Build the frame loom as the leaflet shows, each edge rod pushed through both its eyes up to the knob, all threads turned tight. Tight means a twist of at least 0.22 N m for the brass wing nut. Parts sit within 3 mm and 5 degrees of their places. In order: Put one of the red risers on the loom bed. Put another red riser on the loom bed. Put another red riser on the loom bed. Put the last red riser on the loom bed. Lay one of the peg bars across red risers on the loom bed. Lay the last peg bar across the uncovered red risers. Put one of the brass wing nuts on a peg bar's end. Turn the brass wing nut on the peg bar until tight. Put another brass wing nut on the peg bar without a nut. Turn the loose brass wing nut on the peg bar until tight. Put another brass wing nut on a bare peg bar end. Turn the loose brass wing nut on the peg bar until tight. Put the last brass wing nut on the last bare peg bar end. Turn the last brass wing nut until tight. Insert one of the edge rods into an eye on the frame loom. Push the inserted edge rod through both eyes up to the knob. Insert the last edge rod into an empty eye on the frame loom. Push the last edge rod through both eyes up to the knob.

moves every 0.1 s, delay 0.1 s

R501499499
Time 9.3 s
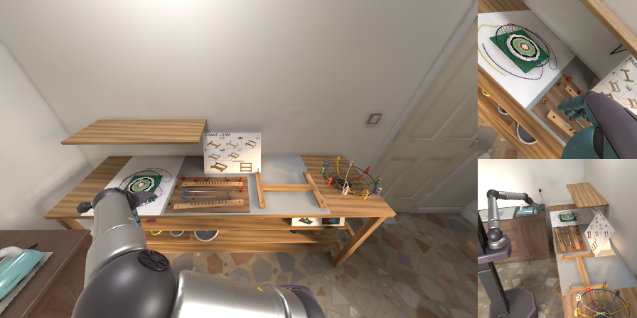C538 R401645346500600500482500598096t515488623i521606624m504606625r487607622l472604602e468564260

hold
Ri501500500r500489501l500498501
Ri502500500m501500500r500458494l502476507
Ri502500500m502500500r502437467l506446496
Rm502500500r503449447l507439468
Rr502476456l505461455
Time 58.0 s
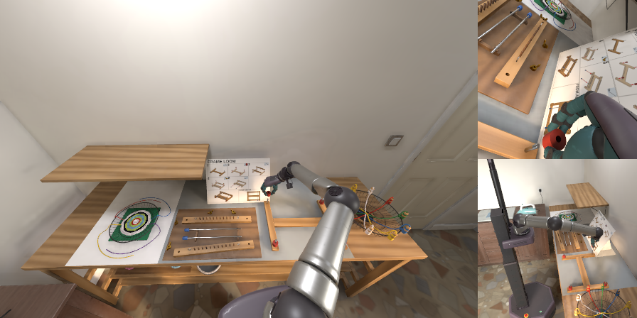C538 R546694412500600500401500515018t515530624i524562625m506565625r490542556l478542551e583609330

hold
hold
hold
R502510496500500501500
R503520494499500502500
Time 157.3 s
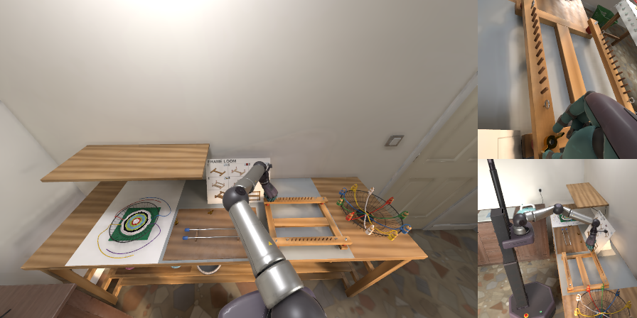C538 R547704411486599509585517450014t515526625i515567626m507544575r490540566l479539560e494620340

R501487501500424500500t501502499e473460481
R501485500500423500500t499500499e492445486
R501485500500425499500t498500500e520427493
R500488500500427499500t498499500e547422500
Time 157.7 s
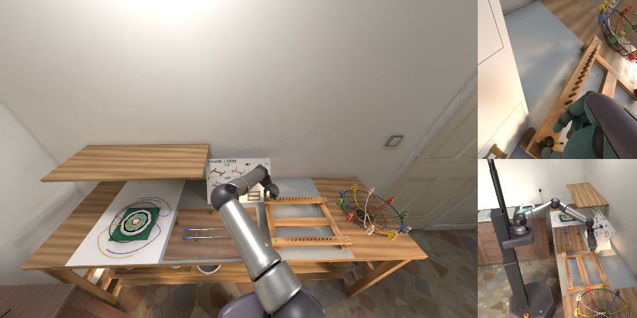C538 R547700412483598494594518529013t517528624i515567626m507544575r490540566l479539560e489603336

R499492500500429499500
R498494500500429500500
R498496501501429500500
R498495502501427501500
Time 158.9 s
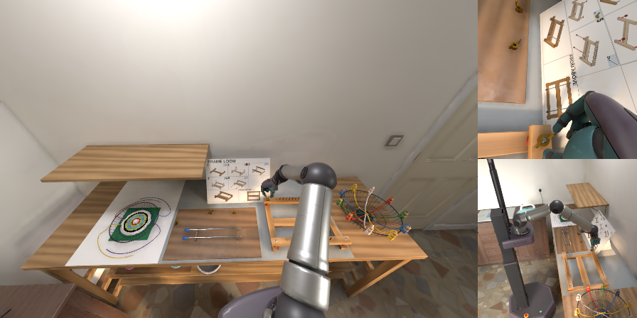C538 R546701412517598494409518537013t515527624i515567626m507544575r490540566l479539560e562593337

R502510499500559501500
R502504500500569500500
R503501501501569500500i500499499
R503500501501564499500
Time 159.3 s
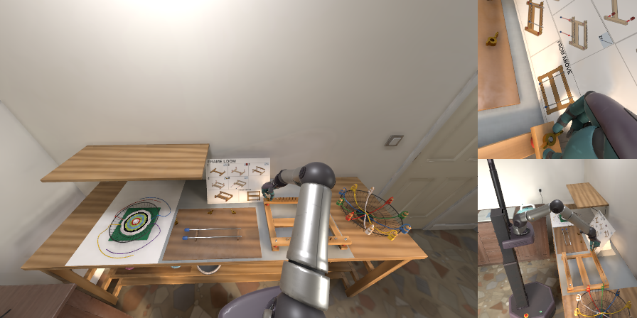C538 R546704412510598485444518581014t515527624i515567626m507544575r490540566l479539560e554585337

R503499501501559499500
R503498500501554499500
R502498500501551500500
R502498499501549500500i499501500
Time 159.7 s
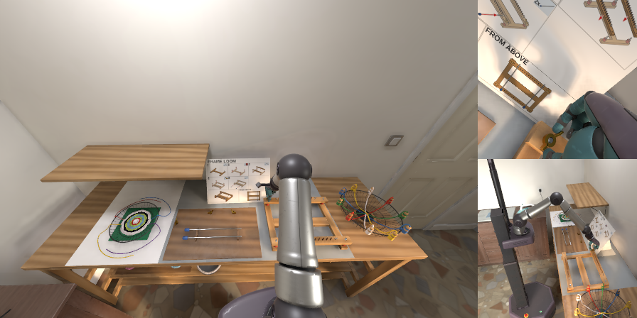C538 R547704412499598482506518598013t515527624i516566625m507544575r490540566l479539560e531581339

R502498499500549500500
R502498499500550499500
R502498499501553499500i499501501
R502498498501557498500
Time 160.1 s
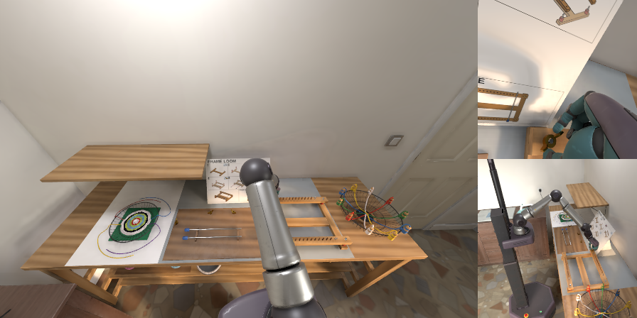C538 R547704412489598485557518580013t515527624i515566625m507544575r490540566l479539560e502592338

R503498497501563499500e442568493
R503499496500569499500
R503499496500573499500
R502499496500574499500
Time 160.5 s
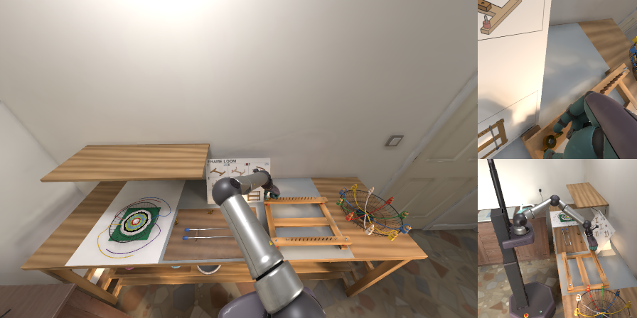C538 R547704412483598496595518524014t514527624i515567626m507544575r490540566l479539560e488612337

R502500497500575499500t502501500
R502500497500566499500
R502500498500545500500i500499499
R502499498500523500500t503500500
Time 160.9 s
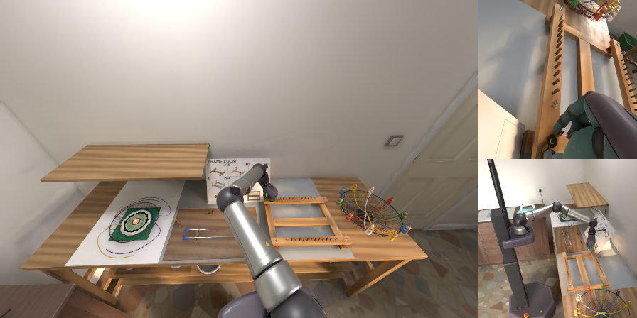C538 R547704411486599509585516449014t514527624i515567626m507544575r490540566l479539560e496621342

Ri500499499
R503499499i500499500
hold
R502499500500498501500
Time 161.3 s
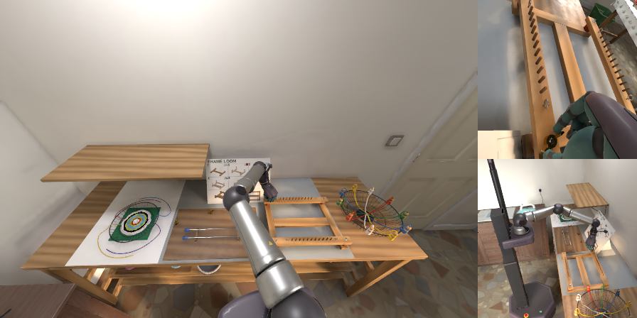C538 R547704411487599511578516439014t515526624i515566625m507544575r490540566l479539560e498622342

R502498501500480501500t503501500e488496494
R502496501500456501500t503502500
R502492502500435500500
R501487501500425500500e471460480
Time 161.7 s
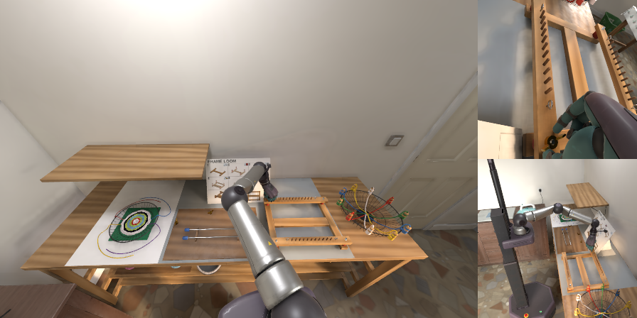C538 R547704412484598507591518462013t516527624i515566625m507544575r490540566l479539560e492617339

R500486501500423499500t499500500i500501500e485451484
R501486500500425499500t498501500i500499500e512434491
R500488500500427499500t498503499i500497499m499500499e540424498
R500491500500429499500t499509498i501491498m500500497r500500498l500501498
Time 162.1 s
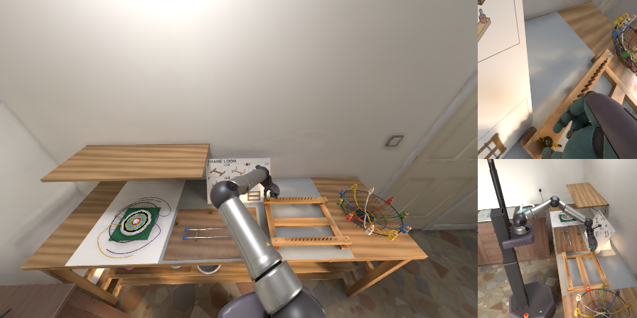C538 R547700412484598492589518543012t516528624i515566625m507544575r490540566l479539560e493598336

R498493500500430500500t500503499i501497499m500500499r500500499l500500499
R498495500501429500500t500507498i501493498m500500498r500500498l500501498
R497496501501428500500t500495501i499505501m500500502r500500501l500500501
R498495502501425501500i499505502
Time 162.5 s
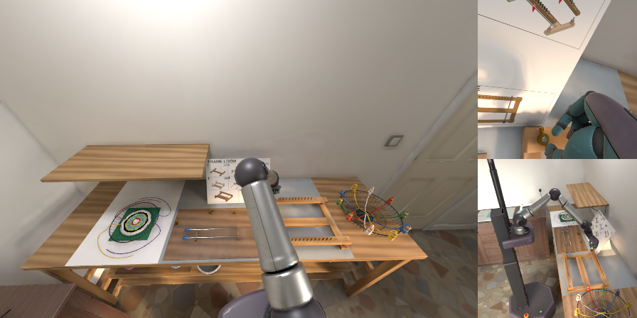C538 R547699411495598481532519593002t515535622i516559623m506544572r490540565l479539558e524579337

R498495502501423501500
R499496501501421502500
R499500499501421502500e571535500
R500506498500421502500
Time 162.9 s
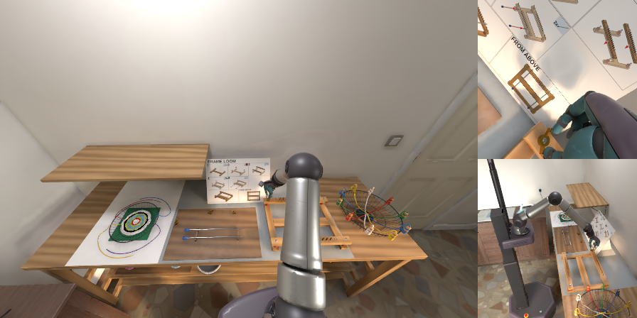C538 R545698412511598484450519585010t515529624i515565626m507544575r490540566l479539559e556582335

R501513496500431501500
R502517497500470501500
R503517498500513501500
R502511499500547501500
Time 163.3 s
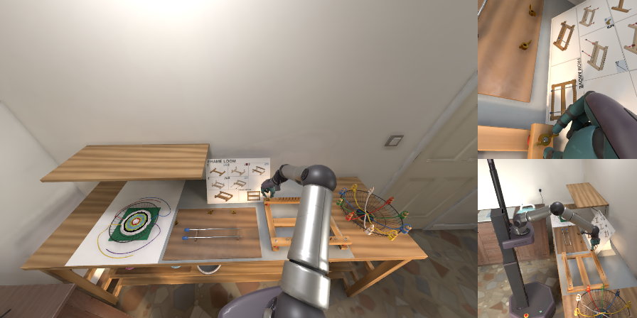C538 R546702412517598494410518539011t515529624i515565626m507544575r490540566l479539559e563592337

R502506499500560500500
R503501501501563500500
R503500501501561500500i500499499
R503499501501558500500
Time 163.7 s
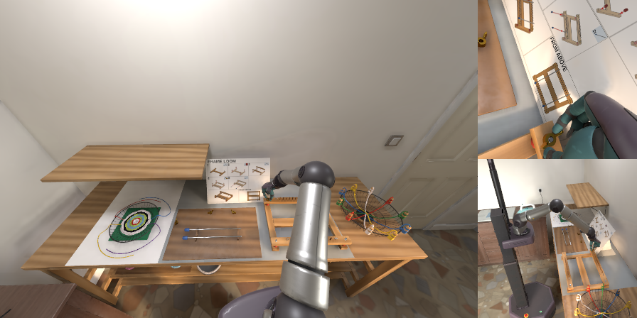C538 R546704412509598484450518585011t515529624i515565626m507544575r490540566l479539559e554584337

R503499500500554499500
R502498500500551499500i499500500
R502498499501548499500
R502498499501546499500
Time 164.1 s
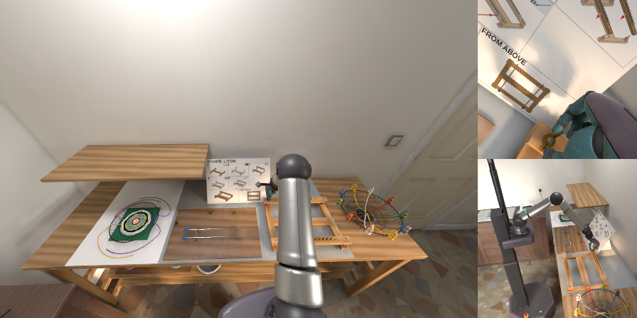C538 R547704412499598482508518598010t515529624i515564625m507544575r490540566l479539559e530581339

R502498499501545499500t500501500
R502498499500546499500t501507499i501494499m500500498r500500499l500500499e412539497
R502498499501548499500t501512497i502489497m500500497r500500497l501500497
R502498498501553499500t501510498i501492498m500500497
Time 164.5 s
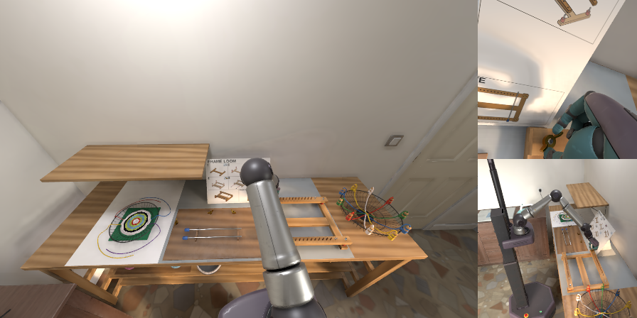C538 R547704412490598485555518581008t514530624i516563625m507544574r490540565l478539559e503591338

R502499497501557499500t501504499i500496499m500500497r500500497
R502499497501562499500i500499500m500500497r500500497l500500498
R502500496500562499500t503497501m500500497l500500498
R502500497500558499500t503496501i499501500m500500497r500501498l500501498
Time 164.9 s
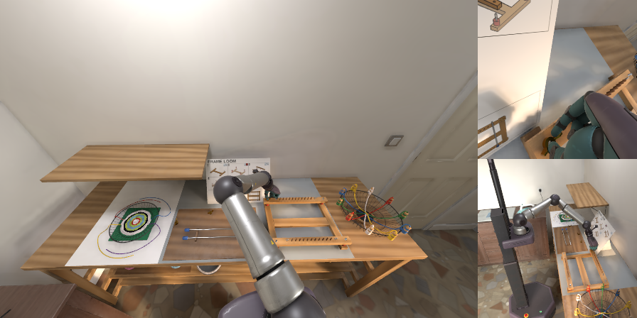C538 R547704412484598494593517533000t511537622i516559624m507544570r490540562l479539556e488609336

R501500497500549499500i499502500e506532507
R501500498500532500500t505495502i499503501m499500500r500501500l500501500
R501500498500517500500t506494502m500500502r500500501l500500501
Ri499504501m500500503r500500502l500499502
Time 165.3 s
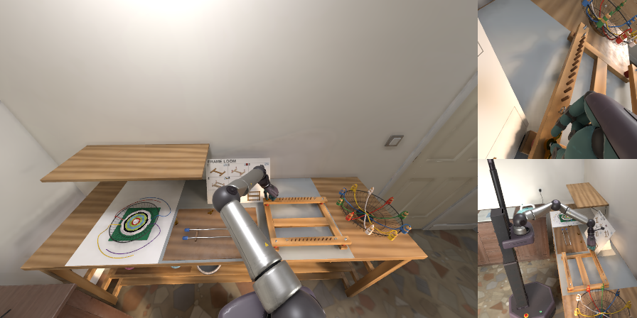C538 R547704412484599503597516484000t508537622i517559624m506544568r490541560l479540555e490617338

Rr500500502
Rm500500502r500500502l501499502
Rt507494502m500500502r500500502
R500496499500495500500l500500502
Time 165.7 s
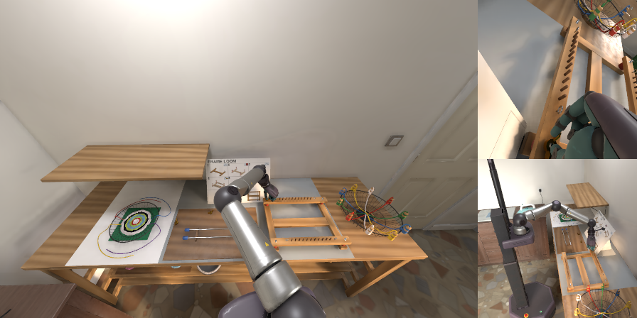C538 R547704412484599503597517481000t508536622i517559624m507544571r490541563l479539557e490617338

R500491499500487500500
R499485499500479500500i498505501m500500501l500500501
R498482499500474500500r500499501e490478491
R498483499501472501500e492476491
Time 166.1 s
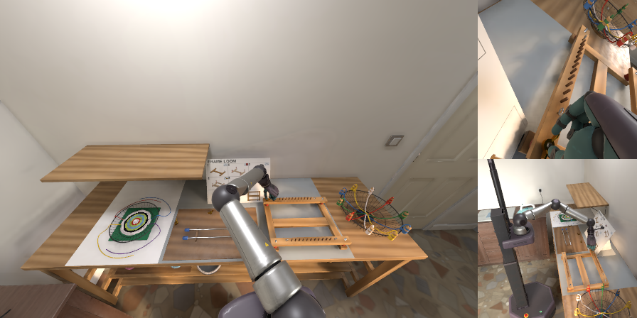C538 R547701411483599500599517500008t513531623i515564625m507544573r490541564l479539558e488612336

R498488498500472501500t502498501i500501500m500500502r500500502l500500501
R500493499500472500500i500501500
R499497500500472500500
R500503500500472500500
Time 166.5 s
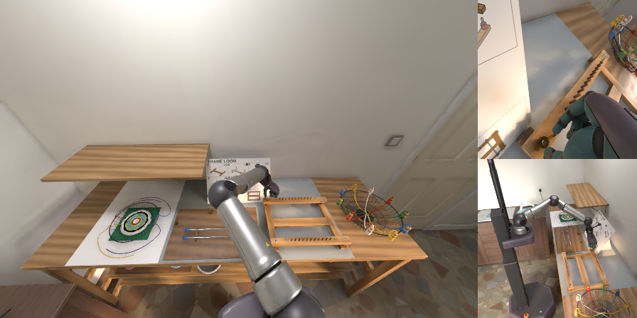C538 R546698411484598494593517531010t515529624i515565625m507544574r490541566l478539559e487604335

R500510500500473500500
R501515499500487500500
R501517499501510500500
R501515497500531500500
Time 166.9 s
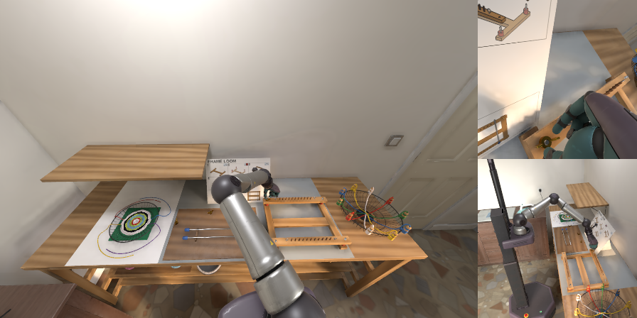C538 R546702411485598491586518547010t515529624i515565625m507544574r490541566l478539559e489602335

R501509497500544500500
R501504497500547500500
R501500498500546500500
R501500498500536500500
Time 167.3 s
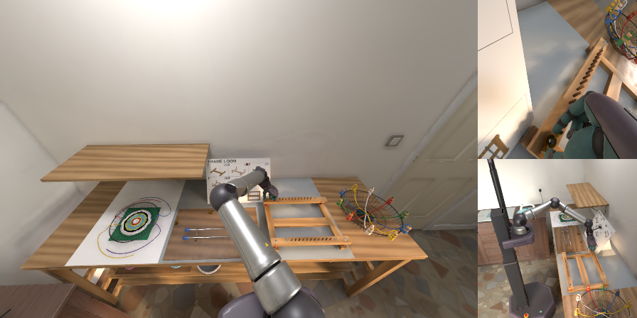C538 R546704411482598500598518501011t511528624i516565625m507544574r490541566l478539559e488613337

R501500498500522500500t505501500e506517506
R501500498500510500500t507501500i499500500
R501500498t508502500
Rt510502500i498500500
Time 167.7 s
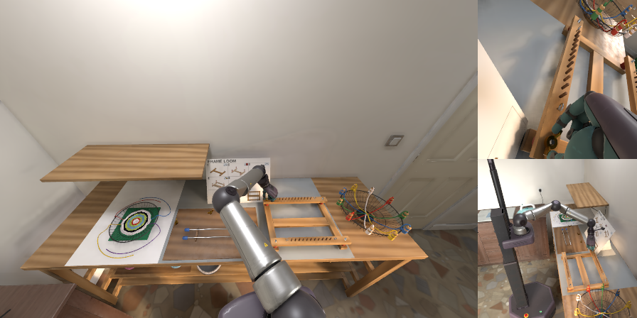C538 R546704411483598504597517482012t509527624i516565625m507544574r490541566l478539559e489617338

Rt511503500
R501500498500498500500t512499500i498504500
R500500499500486500500t511499500i498504500
R500500499500472500500t512499500i498505500
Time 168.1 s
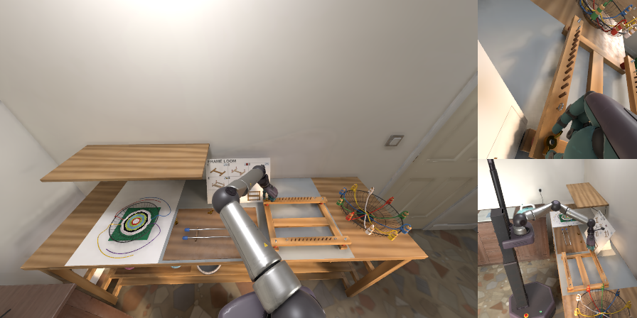C538 R546704411483598503597517486013t512527624i516565625m507544575r490541566l478539559e488617337

R499499500500458500500
R500498501500452500500t509499500i498505501
R500495502500453500500
R501492501500460499500t502500500i500499500
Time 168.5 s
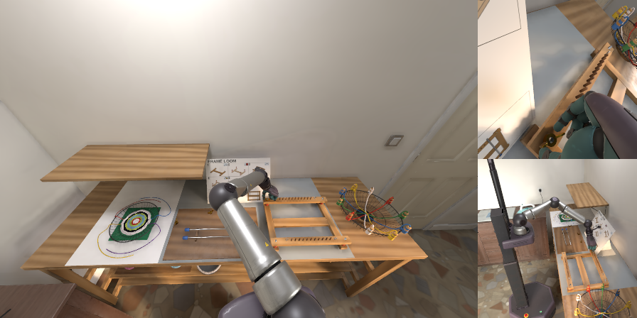C538 R546704411483598494593518533017t523526624i514571626m507544575r490541566l478539559e488607336

R501492500500474499500t496500500
Rt493500500
R500498499501495500500t493500500
Ri501499500
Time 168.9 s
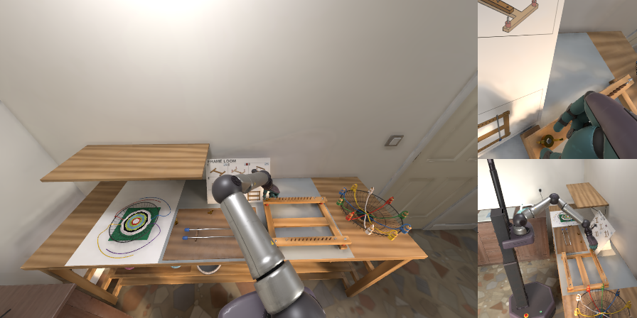C538 R545702411486599490583517554015t517526624i514569626m507544575r490541566l478539559e490600335

hold
Ri500499500
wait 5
R500488498501500498500
R500477498503500495500
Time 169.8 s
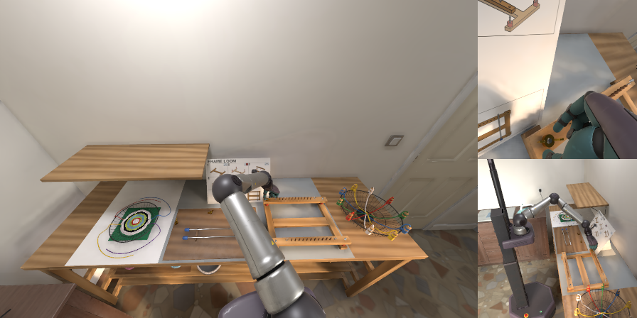C538 R545702411486599491582517554015t515526624i515568626m507544574r490541566l478539559e490599335

R499465498506500491500e475493482
R498461498507500490500e471495479
R499464498506500491500
R499471498505500493500
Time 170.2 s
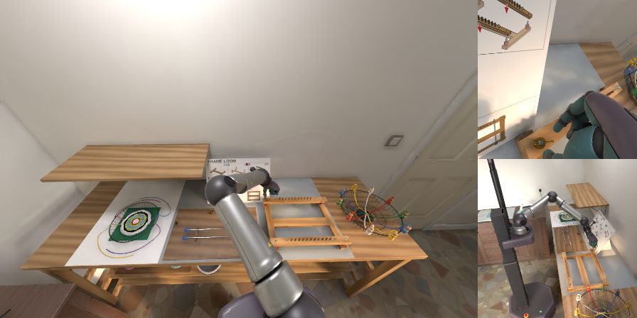C538 R545692411494600497583506555015t515526624i515568626m507544574r490541566l478539559e482597329

R500482499
R501491499
hold
hold
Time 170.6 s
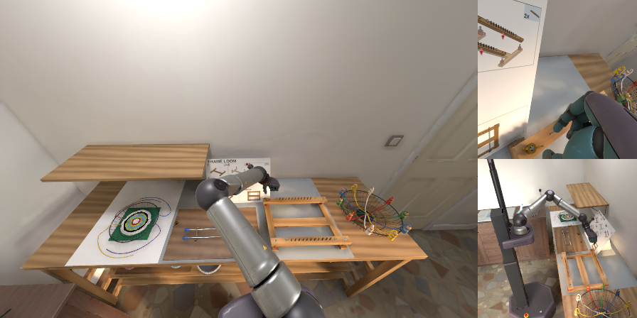C538 R545686411499600500584500555015t515526624i515568626m507544574r490541566l478539559e480596327

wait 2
R501500500
R502502500502501501500
R504504502504502503500
R506507503506504506500
R507509505509505508500e517490509
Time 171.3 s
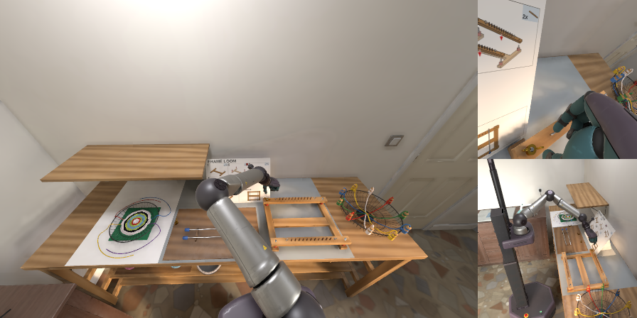C538 R546687412498600503584501554015t515526624i515568626m507544574r490541566l478539559e481596328

R507512505510505510500e522486510
R506514506512504510500e526484511
R505515506513504510500e528485511
R502517506513503508500e530486511
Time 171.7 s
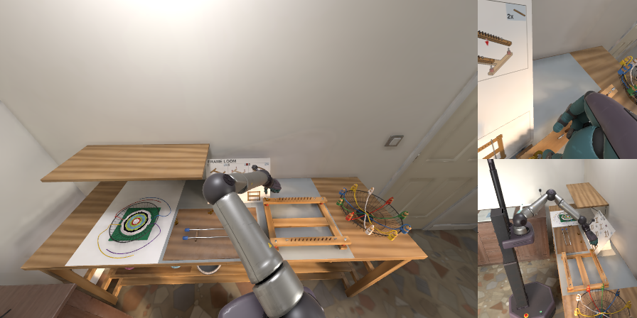C538 R547691414488598514587504550015t515526624i515568626m507544574r490541566l478539559e489591331

R498517506513501507500e531487511
R494517505514500505500
R492514504514500504500
R491510502515501502500e537485508
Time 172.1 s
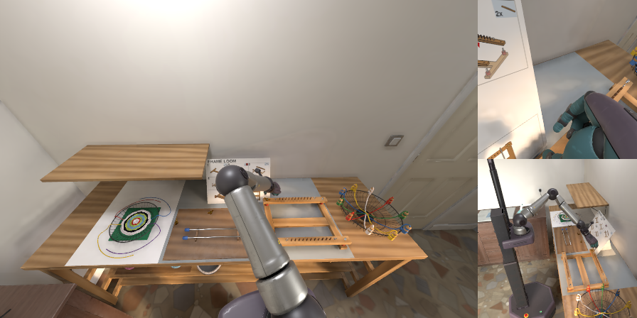C538 R546697417481594529587503549015t515526624i515568626m507544574r490541566l478539559e499586334

R490504501515503501500e540485507
R489498500515504499500e541484505
R490491497514506497500e543484504
R491483495513508495500e543485502
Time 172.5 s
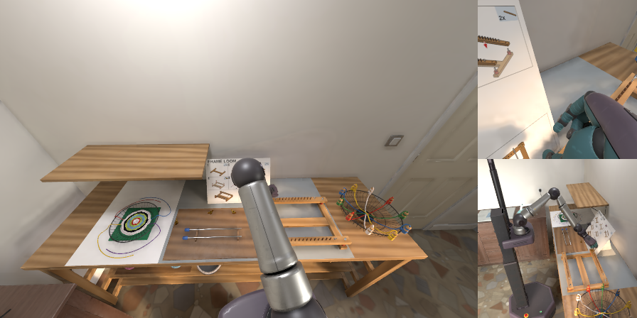C538 R542698418481588544589495546015t515526624i515568626m507544574r490541566l478539559e512581336

R493476492512510494500e544484499
R495469489511512493500e544485497
R496463485509513491500e544485495
R497458481506514490500e543485493
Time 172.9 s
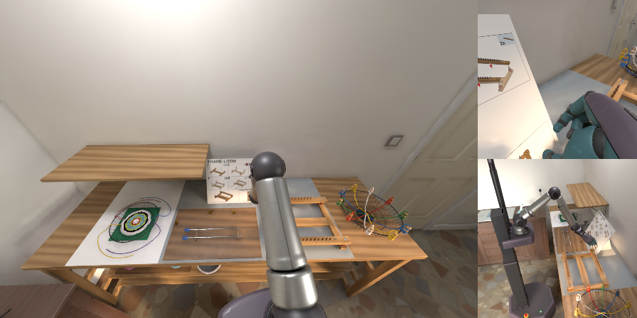C538 R540690416493582557592483535015t515526624i515568626m507544574r490541566l478539559e526576335

R496457476503513489500e542487491
R493462469498510489500e540490491
R487474462491504489500e539494492
R478489455483495490500e538499495
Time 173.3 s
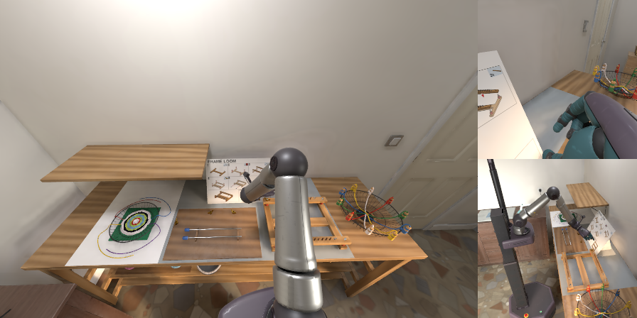C538 R539677408511580559593471521015t515526624i515568626m507544574r490541566l478539559e539571332

R467504449476485491500e537506498
R456517444472475492500e536511501
R448524440470467494500e534517503
R444526438470462496500e532520504
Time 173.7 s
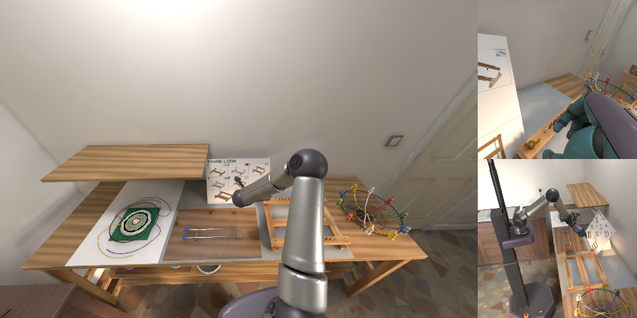C538 R528679392512592538585470544015t515526624i515568626m507544574r490541566l478539559e551574332

R444522439473460498500e531521503
R447516442477460499500e528521503
R452510447482462500500e525520502
R458505452486465501500e522518501
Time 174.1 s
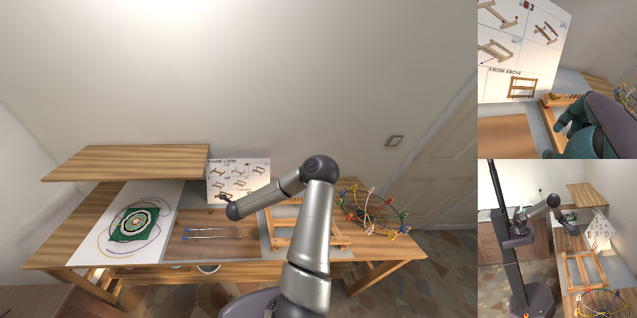C538 R510686371504599513556487582015t515526624i515568626m507544574r490541566l478539559e560580333

R465501458490470501500e520516501
R472498465493475502500e517513500
R479497473495480502500e514511500
R486497481497485501500e511507499
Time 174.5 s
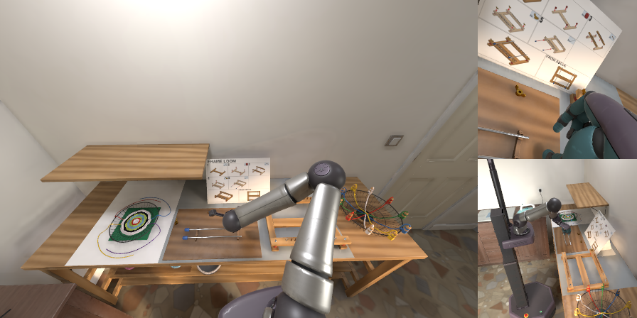C538 R498687358501600502525498597015t515526624i515568626m507544574r490541566l478539559e566585333

R492498487498491501500e507505499
R496498493
hold
hold
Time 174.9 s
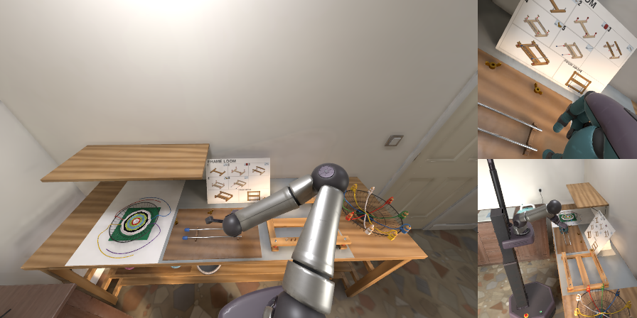C538 R495686354500600500515500599015t515526624i515568626m507544574r490541566l478539559e567586333

hold
R500508512501506499500t500504500i501494500
R500517526502513499500
R499527543503521498500t500504500i500496500e475529524
R498534554504526498500t500503500i500496499e470539528
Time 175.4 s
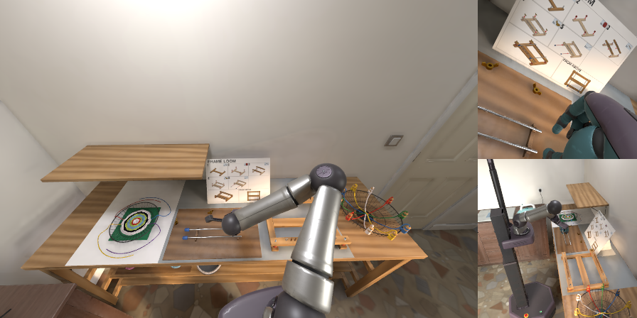C538 R495689359501600501522499597009t515529624i516563626m507544574r490541566l478539559e563590337

R498537560505529498500t500509498i501490497m500500497r500500498l501500498e465544528
R499539562505530497500t500501499i500497499m499500500r500499500l501500500e461547526
R499538560505530497500t500499501i500503501e460547522
R499536556505528497500l500500501
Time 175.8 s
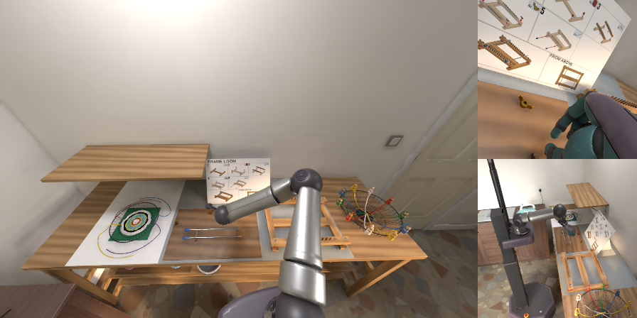C538 R494701378504600504552494585001t515534623i516557624m506544573r490540565l479539559e552605345

R499530546505523498500i499504501
R500522535504518499500
R501512521
R501505510501505500500i500501500
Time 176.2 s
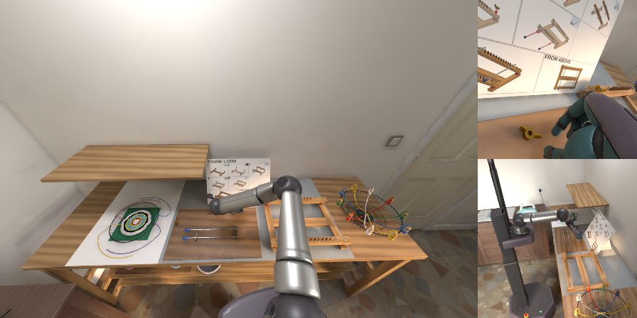C538 R494711393508599507572489569007t515531625i515562625m506544575r490540566l479539559e543615348

Rt500500499
hold
hold
hold
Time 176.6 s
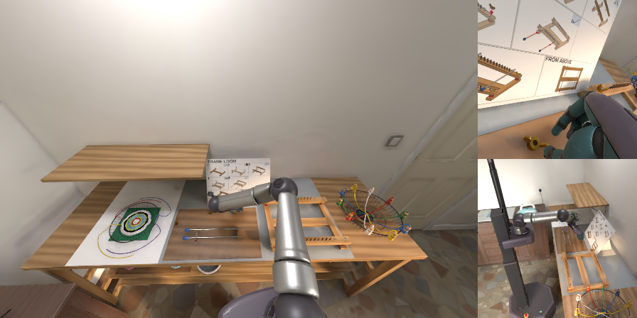C538 R494712395508599507574489567007t515531624i516562625m506544575r490540566l479539559e542616348

R501507499
R502514500501500500500
R502519500
R502517500
R501510499
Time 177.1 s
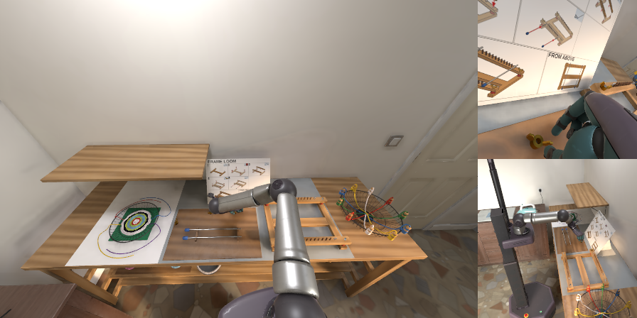C538 R495717395509599508574488567007t515531624i516562625m506544575r490540566l479539559e541619349

R500505499
hold
Rt499504500i500496500
hold
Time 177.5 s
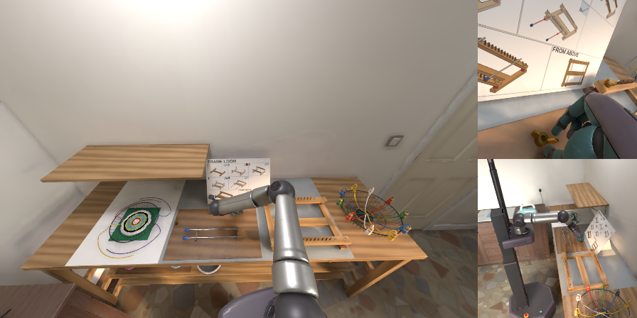C538 R495719395509599508573488567007t515531624i516562625m506544575r490540566l479539559e541620349

R501499499t500504500i501495500
Rt500504500i500495500
Ri500495500
Rt500503500i500495500
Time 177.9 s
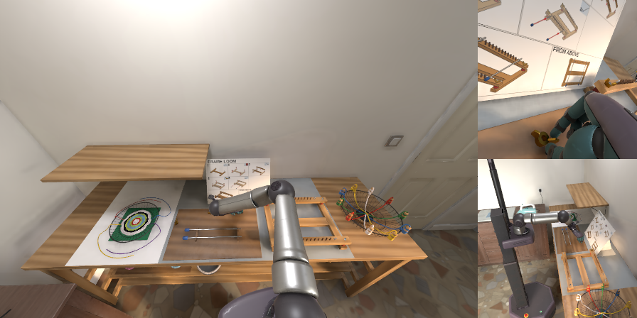C538 R495719395509599508573488567000t515536624i516556626m506544574r490540566l479539559e541620349

Rt500504500i500495499
Rt500502500i500497499
Rt501503499i501495498m501500499r500501499
Rt501506497i501492497m501500497r500500497l500500498
